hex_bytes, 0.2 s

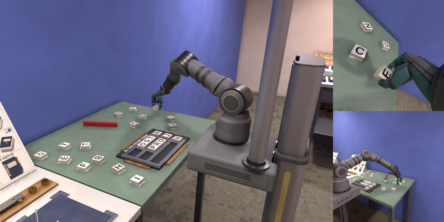R -40 536 1474, 0 100 0, -74 -1 67, 19, tips 13 17 104, 13 60 105, 6 36 57. Base. Camera 587, 1 35 93, 100 -3 0

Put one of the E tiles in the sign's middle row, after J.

9115CE7DC80E800AC8F137F87AD8147EF8508168008017E3800800800
